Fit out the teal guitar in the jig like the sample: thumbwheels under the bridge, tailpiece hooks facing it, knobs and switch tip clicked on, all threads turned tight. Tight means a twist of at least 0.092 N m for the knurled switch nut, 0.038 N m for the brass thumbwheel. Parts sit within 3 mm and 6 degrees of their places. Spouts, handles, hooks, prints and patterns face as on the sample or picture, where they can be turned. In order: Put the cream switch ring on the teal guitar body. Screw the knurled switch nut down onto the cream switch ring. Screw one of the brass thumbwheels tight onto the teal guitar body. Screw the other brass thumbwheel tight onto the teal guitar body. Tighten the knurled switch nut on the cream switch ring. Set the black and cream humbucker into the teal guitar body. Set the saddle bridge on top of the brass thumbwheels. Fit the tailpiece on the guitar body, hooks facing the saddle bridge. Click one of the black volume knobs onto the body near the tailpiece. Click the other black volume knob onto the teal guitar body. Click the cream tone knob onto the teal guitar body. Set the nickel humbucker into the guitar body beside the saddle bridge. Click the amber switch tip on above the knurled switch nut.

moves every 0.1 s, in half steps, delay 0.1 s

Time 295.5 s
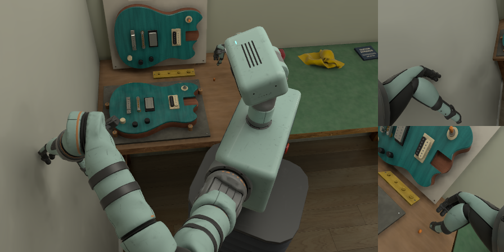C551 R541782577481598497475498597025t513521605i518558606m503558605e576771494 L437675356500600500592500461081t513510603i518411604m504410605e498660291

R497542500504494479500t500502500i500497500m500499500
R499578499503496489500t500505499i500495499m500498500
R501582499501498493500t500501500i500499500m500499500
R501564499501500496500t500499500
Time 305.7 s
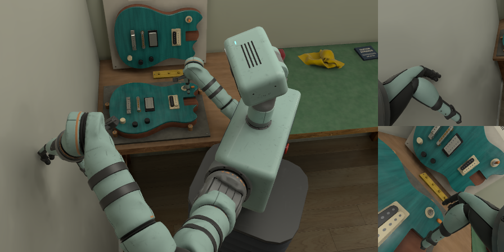C551 R505788542500600500486500599059t513490603i513587604m505537562e563776480 L437675356500600500592500461081t513510603i518411604m504410605e498660291

R504494507504498476500t500511500i500487500
R504496507506496475500t500510499i500488500
R506496508506496475500t500511500i500487500
R506496508504498476500t500512500i500488500
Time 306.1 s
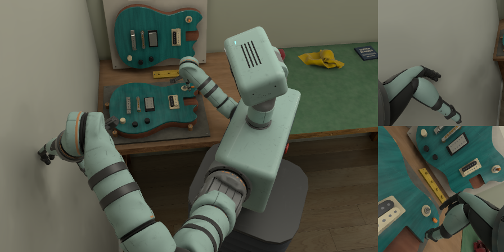C551 R506788544518598503484500599036t513504605i513569605m505537562e559775483 L437675356500600500592500461081t513510603i518411604m504410605e498660291

R506496508504498476500t500511500i500490500
R504496507506496475500t500510500i500496500
R506496506506496475500t500509500i500497500
R506496506504496476500t500502499i500495499
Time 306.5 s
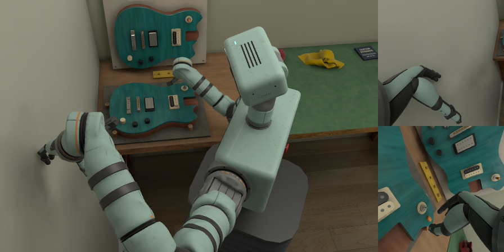C551 R508787546536593507482500598017t513517605i513557605m505537562e555774485 L437675356500600500592500461081t513510603i518411604m504410605e498660291

R504496507506496477500t499500500i500498500
R506498508506498477500t500501500
R507498507506498475500t500508499i500495499m500500499e494492517
R506498506506496475500t500502500i499501500m500500501
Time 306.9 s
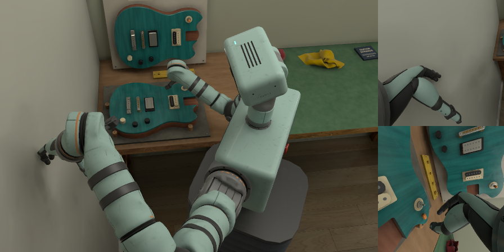C551 R509787548553584512479499598013t513520604i513554605m505537562e553772487 L437675356500600500592500461081t513510603i518411604m504410605e498660291

R506500506504496476500t500503499i500497499m500499500
R504504504503498477500t500499501i500503501m500500501
R504516504503498486500
R506526503
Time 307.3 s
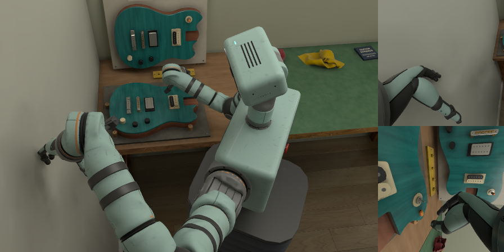C551 R510787549568572516477501597008t513524604i513553605m505536562e552771490 L437675356500600500592500461081t513510603i518411604m504410605e498660291

R504518501
R504504501
hold
R503498500
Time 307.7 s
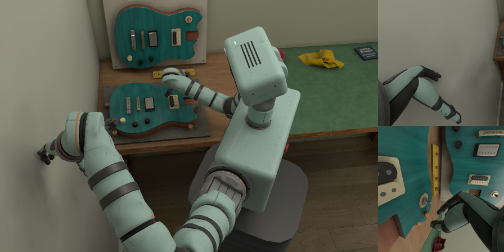C551 R510791549569571517476500597009t513524605i513555606m505537563e553771490 L437675356500600500592500461081t513510603i518411604m504410605e498660291

R501500499
R501508499
R503518500
R503518500
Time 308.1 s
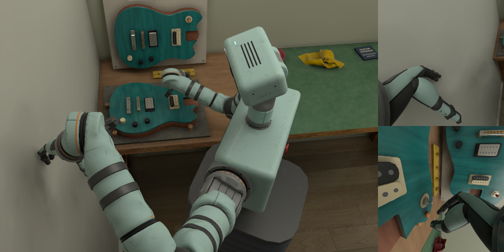C551 R510792549569571517476500597009t513524605i513555606m505537563e553771490 L437675356500600500592500461081t513510603i518411604m504410605e498660291

R501516501
R503514500
R501510499
R501506499
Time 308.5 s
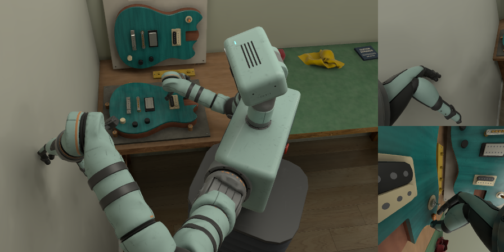C551 R511797549569571517476500597009t513524605i513555606m505537563e554771490 L437675356500600500592500461081t513510603i518411604m504410605e498660291

hold
hold
Rt500505500i500497500
R503496503t500507500i500494500
hold
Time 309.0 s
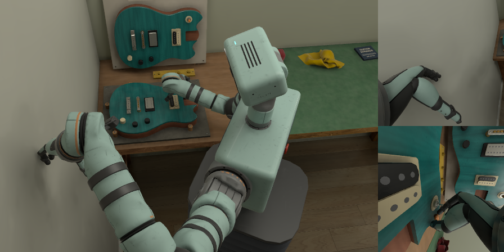C551 R510798549569571517476500597009t513524605i513555606m505537563e554771490 L437675356500600500592500461081t513510603i518411604m504410605e498660291

Rt500506500i501494500
Rt500506500i501494500
Rt500503499i500496499
Rt501507497i501492497m500500498
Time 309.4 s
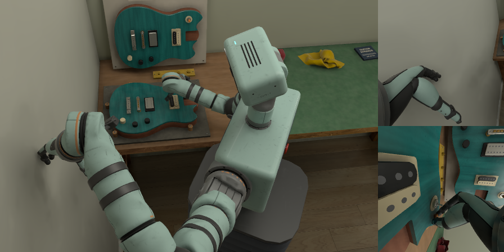C551 R511797550569571517476500597000t513530605i513550606m505537563e554771490 L437675356500600500592500461081t513510603i518411604m504410605e498660291

Rt501508497m500500497
Rt501511497i501490497
Rt501508498i501493498m500500497
R503500500t501507498i501494498m500500497
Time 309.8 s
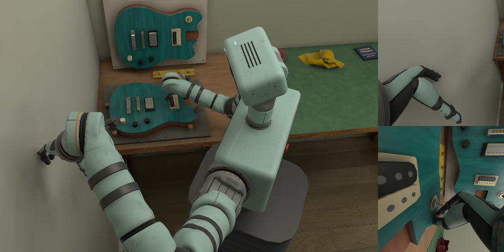C551 R511797550569571517476500597000t512531605i513548606m505537560e554771490 L437675356500600500592500461081t513510603i518411604m504410605e498660291

hold
Rm500500498
hold
hold
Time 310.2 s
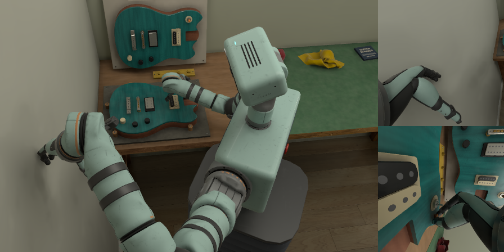C551 R511798549569571517476500597000t512531605i513549606m505537558e554771490 L437675355500600500592500461081t513510603i518411604m504410605e498660291

hold
R503476500501502501500t501508498i501492498
R503450500504502504500t502509498m500500499
R507432504509504511500t501506498i501494498e501498504
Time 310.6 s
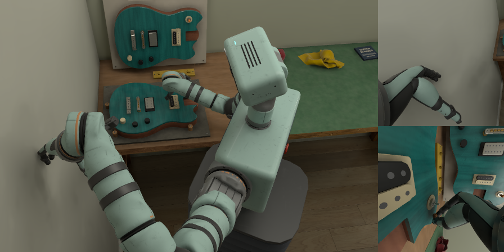C551 R511794550568571517477499597000t513532605i513548606m505537557e554771490 L437675356500600500592500461081t513510603i518411604m504410605e498660291

R513426510513508518500t501506498e506498506
R518446516513514524500t501507498i501493498e508500503
R523474520511516528500t501508498i501493498
R527490524510518530500t501507498
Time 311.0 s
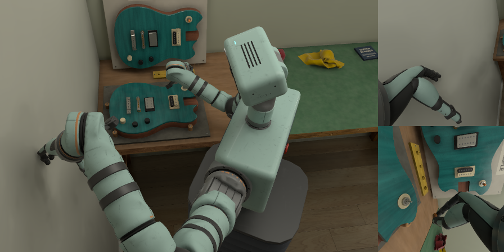C551 R513782552558580518486488598000t513532605i513548606m505537556e555771491 L437675355500600500592500461081t513510603i518411604m504410605e498660291

R530494527510518530500t501506498i501494498
R531496528510516530500
R531496528510516530500m500500501
R531496528511518531500t500506498
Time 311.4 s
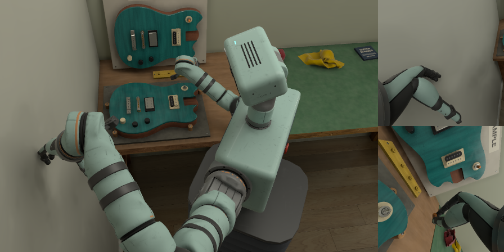C551 R519782558540590518502479598000t513532605i513548606m505537556e560772491 L437675356500600500592500461081t513510603i518411604m504410605e498660291

R530496527511518531500
R530498527510516530500e528500503
R531498528510516530500e530500504
R531496528510516530500e525502500
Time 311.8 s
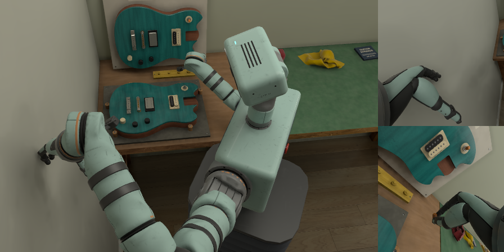C551 R524782564521595521521474594000t513532605i513548606m505537557e565772491 L437675356500600500592500461081t513510603i518411604m504410605e498660291

R531498525510516530500e524502499
R531498525510518530500
R530498527510518530500
R530498527510516530500
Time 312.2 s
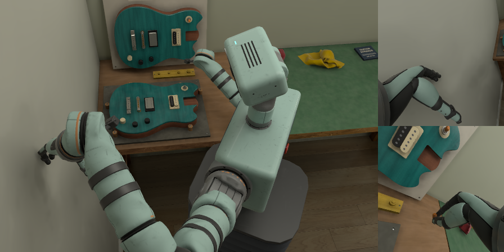C551 R530782571502596527539474588000t513532605i513548606m505537557e571773490 L437675356500600500592500461081t513510603i518411604m504410605e498660291

R530498527510516530500
R530498527510518530500
R530498527510518530500e521500496
R531498525510516530500
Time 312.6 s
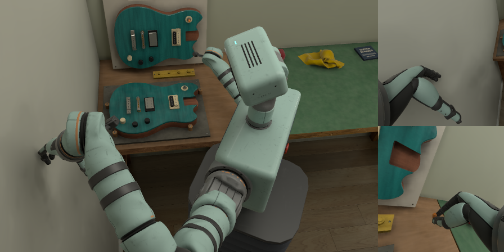C551 R536782577484592535556479580000t513532605i513548606m505537557e574773489 L437675356500600500592500461081t513510603i518411604m504410605e498660291

R530500524510516530500
R527502524510518530500
R525504523510518530500
R523508520510516530500
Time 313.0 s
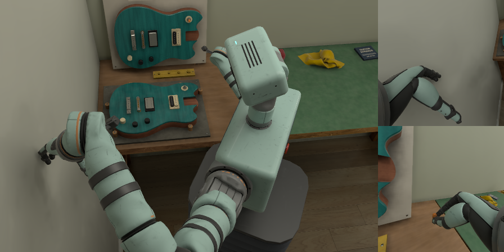C551 R542782583469584545570488571000t513532605i513548606m505537557e578774488 L437675356500600500592500461081t513510603i518411604m504410605e498660291

R521512518510516530500
R523526520509514525500e514502491
R521544521507510518500e518500496
R516568516504506510500e514500494
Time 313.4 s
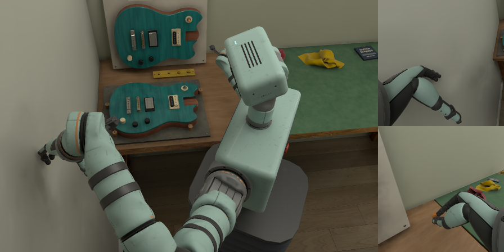C551 R546787588458573555579499562000t513532605i513548606m505537557e580774486 L437675356500600500592500461081t513510603i518411604m504410605e498660291

R508588506e507502493
R504584501e501502493
R501566499i501493498e497502497
R500536497t500507498e499500499
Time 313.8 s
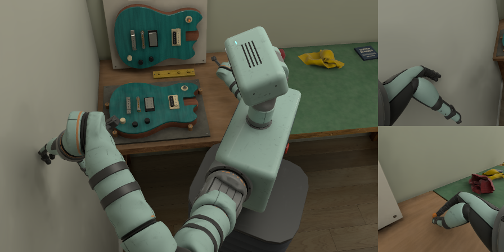C551 R548805590457571556580500560000t513532605i513548606m505537557e582774484 L437675356500600500592500461081t513510603i518411604m504410605e498660291

Rt500506498m500500499
Ri501494498
hold
Rm500500501
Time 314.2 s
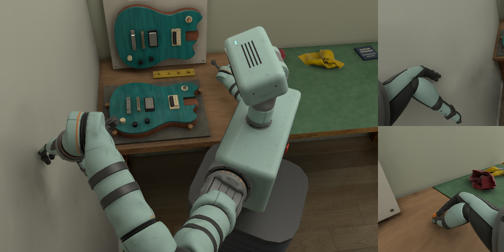C551 R548808589457571556580500560000t513532605i513547606m505537556e581774484 L437675356500600500592500461081t513510603i518411604m504410605e498660291

hold
hold
R499498501
hold
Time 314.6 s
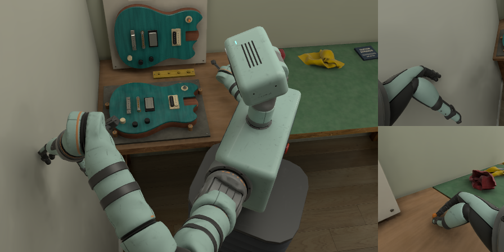C551 R548808589457571556580500560000t513532605i513547606m505537557e581774484 L437675356500600500592500461081t513510603i518411604m504410605e498660291

R500496500
hold
hold
R501502499
R501508499
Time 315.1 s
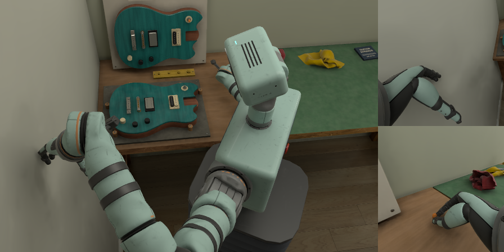C551 R548808589457571556580500560000t513532605i513547606m505537557e581774484 L437675356500600500592500461081t513510603i518411604m504410605e498660291

R500508500
R500506500
R500504500
R500502500
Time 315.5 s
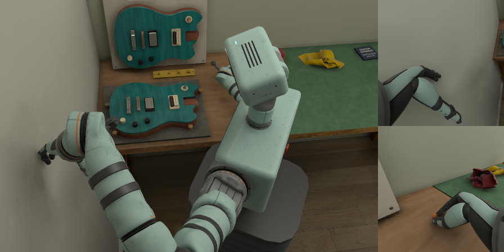C551 R548810589457571556580500560000t513532605i513547606m505537557e581774484 L437675356500600500592500461081t513510603i518411604m504410605e498660291

hold
hold
Rt501504499i501496499
Rt500501500i500499500
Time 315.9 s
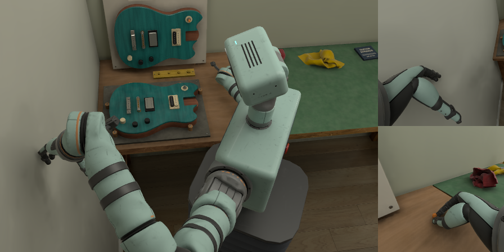C551 R548811589457571556580500560000t513532605i513547606m505537557e581774484 L437675356500600500592500461081t513510603i518411604m504410605e498660291

Rt500499500i500501500
Rt500499500i500501500
Rt500498500i500502500
Rt500498500i500502500
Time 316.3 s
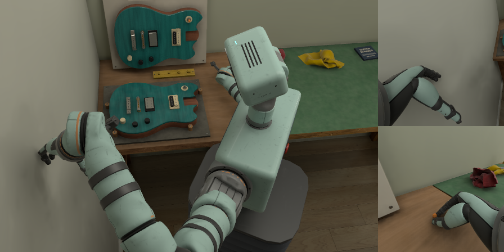C551 R548811589457571556580500560001t513530605i513549606m505537557e581774484 L437675356500600500592500461081t513510603i518411604m504410605e498660291

Rt500495499i499505499m500500501
Rt500491499i499509499m500500502
hold
Rt500494500m500500502
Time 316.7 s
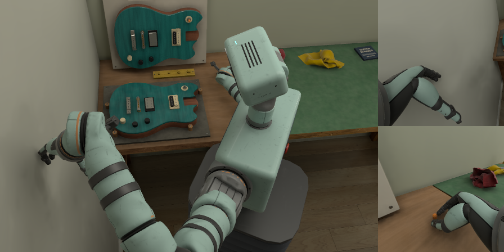C551 R548811589457571556580500560009t513524604i513555605m505537559e581774484 L437675356500600500592500461081t513510603i518411604m504410605e498660291

Rm500500502
hold
Rm500500502
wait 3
R501496499
R501492499
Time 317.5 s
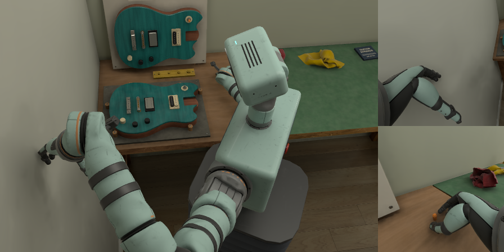C551 R548811589457571556580500560016t513520604i512559605m505537562e581774484 L437675356500600500592500461081t513510603i518411604m504410605e498660291

R500488500
R500484500
R500478500
R503470500
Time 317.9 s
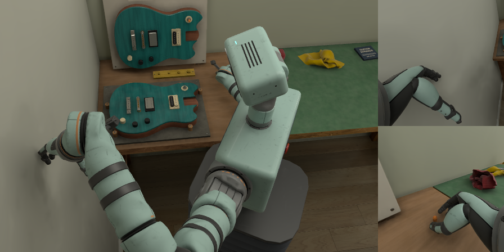C551 R548808589457571556580500560016t513520604i512559605m505537562e581775484 L437675356500600500592500461081t513510603i518411604m504410605e498660291

R503464500
R500464500
R500468500
R500480500
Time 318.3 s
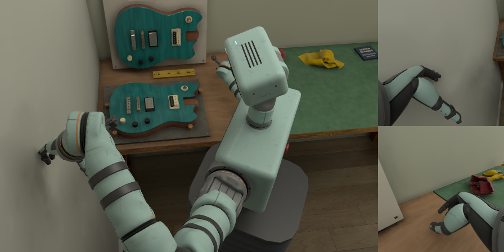C551 R548801589457571556580500560016t513520604i512559605m505537562e581775484 L437675356500600500592500461081t513510603i518411604m504410605e498660291

R500490500
hold
hold
R501480499e506498503
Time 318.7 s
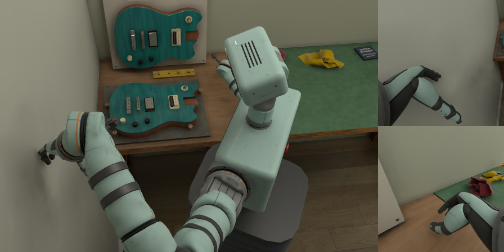C551 R548799589457571556580500560016t513520604i512559605m505537562e581775484 L437675356500600500592500461081t513510603i518411604m504410605e498660291

R501460499e506498506
R501450493e501500501
R501446487e500502497
R503440483
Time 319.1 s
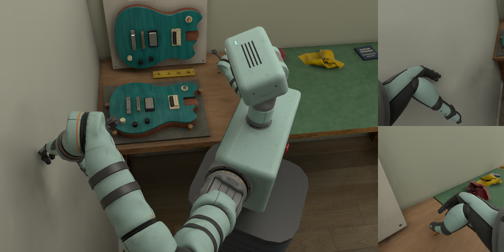C551 R548791588457571556580500560016t513520604i512559605m505537562e582774485 L437675356500600500592500461081t513510603i518411604m504410605e498660291

R503442483
R503464489
hold
hold
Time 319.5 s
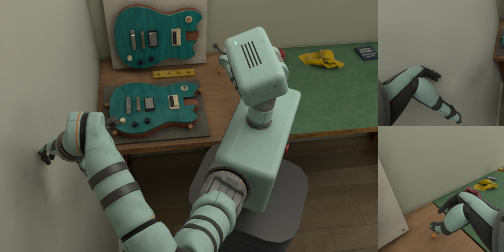C551 R548782585457571556580500560016t513520604i512559605m505537562e581775484 L437675356500600500592500461081t513510603i518411604m504410605e498660291

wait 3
Rt500497501i500504501m500500504
Rt500488502i500514502m499504520
Rt500478501i503523501m497523538
Rt500474498i504522499m497543538
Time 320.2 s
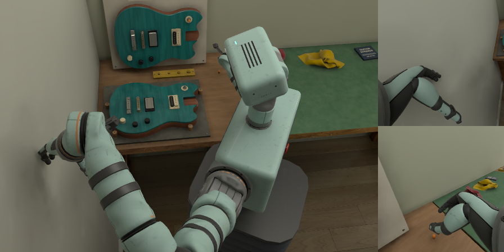C551 R548782585457571556580500560021t513516605i512564606m506536567e581775484 L437675356500600500592500461081t513510603i518411604m504410605e498660291

Rt500480497i505517497m497545524
Rm501531508
Rm501518500
hold
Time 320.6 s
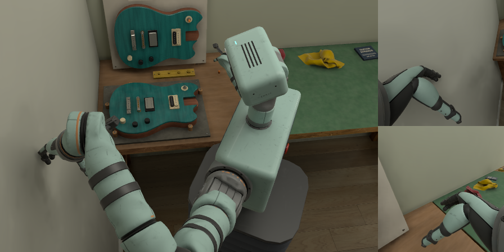C551 R548782585457571556580500560080t513491604i517586605m502581606e581775484 L437675356500600500592500461081t513510603i518411604m504410605e498660291

hold
R500496500496494493500t500502501i500498501m501497500
R499494501489488486500t500508501i500492500m501490500
R499496501484486482500t500511501i500489500m500488500
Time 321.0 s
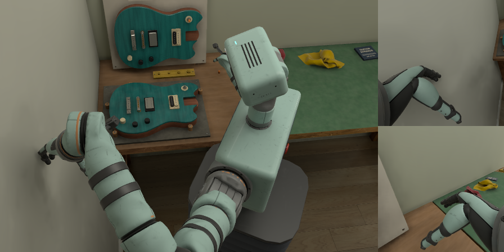C551 R548782585458572555579499562081t513490603i517587605m503589605e581775484 L437675356500600500592500461081t513510603i518411604m504410605e498660291

R499496504483482477500t500512501i500490500m500488500
R497496503480480475500i500490499m500488500e506484534
R499494501480480475500t500506499i500488500m500488500
R499494501482482476500t500503498i500489500m500488500
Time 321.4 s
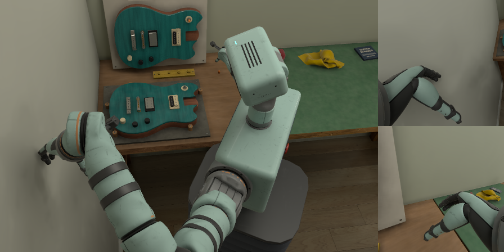C551 R548782586465585539569496572058t513503606i517574605m504574605e582772490 L437675356500600500592500461081t513510603i518411604m504410605e498660291

R497494503482482476500t500507499i500488500m500488500
R497494503482480476500t500511500i500490500m500489500
R497496503482480476500t500512500i500495500m500495500
R497496503482480476500t500511500i500496500m500496500
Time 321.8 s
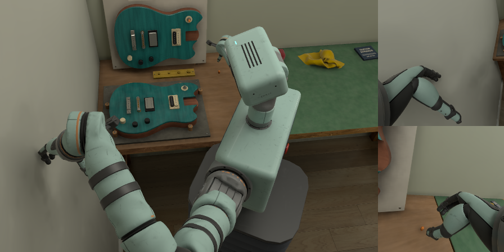C551 R547782586477595521557495582037t513510605i517560605m504560605e580769497 L437675356500600500592500461081t513510603i518411604m504410605e498660291

R497496503480480475500t500501500i500499500m500499500
R496496501482482476500t500503499i500495499m500497499e490478530
R497504503483484477500t500502500i500499500m500499500
R499542513489490486500t500502500
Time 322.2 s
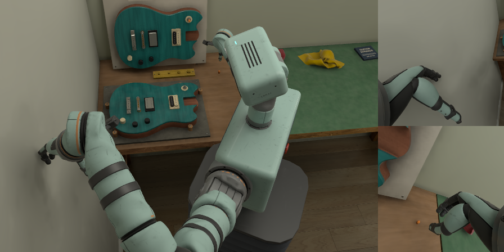C551 R547782586494600505543498590026t513517605i517556605m504556605e578764503 L437675356500600500592500461081t513510603i518411604m504410605e498660291

R501578521t500505500i500498500m500499500
R504580521t500504500i500501500m500501500
R503566517t500504499i500498499m500499499
R501538510t500501500i500502500m500501500
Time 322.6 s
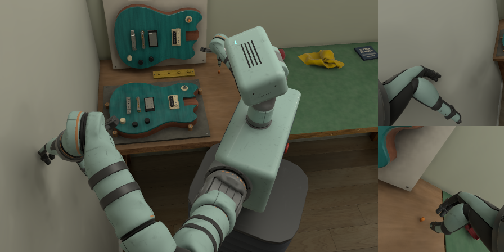C551 R547796589501600499539501592020t513522604i517554605m504555605e578762506 L437675356500600500592500461081t513510603i518411604m504410605e498660291

hold
hold
hold
hold
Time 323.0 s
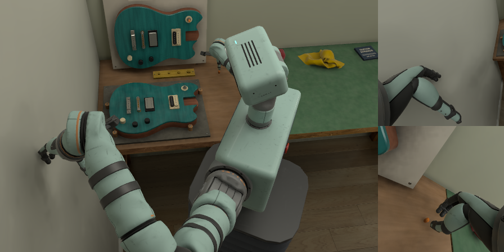C551 R547801591500600499539500592021t513523604i517556605m504556605e578762506 L437675356500600500592500461081t513510603i518411604m504410605e498660291

hold
R494510500
R489524500
R493524499
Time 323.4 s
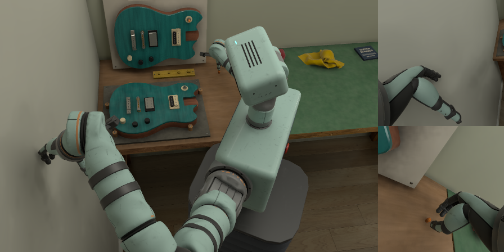C551 R546803591500600500539500592021t513523604i517556605m504556605e578762506 L437675356500600500592500461081t513510603i518411604m504410605e498660291

R497520497
R499520499
R501518499
R501508499
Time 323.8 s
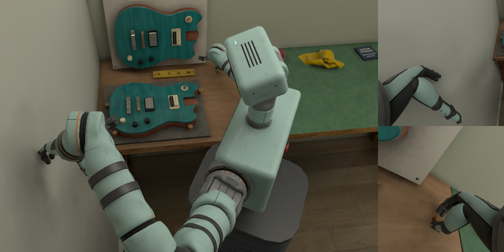C551 R545808591500600500539500592021t513523604i517556605m504556605e576762506 L437675356500600500592500461081t513510603i518411604m504410605e498660291

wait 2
Rt500503500i500498500m500498500
Rt500505500i500496500m500496500
Rm500496500
Rt500504500i500496500m500496500
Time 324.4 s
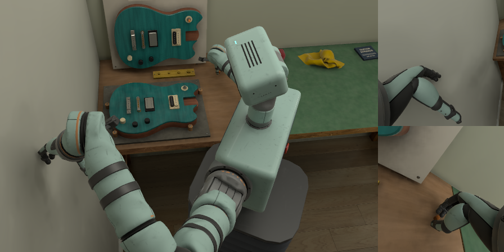C551 R545809591500600500539500592015t513525604i517554605m504554605e576762506 L437675356500600500592500461081t513510603i518411604m504410605e498660291

Rt500504500i500496500m500496500
Rt500504500i500496500m500496500
Rt500504500i500496500m500495500
Rt500504500i500495500m500495500
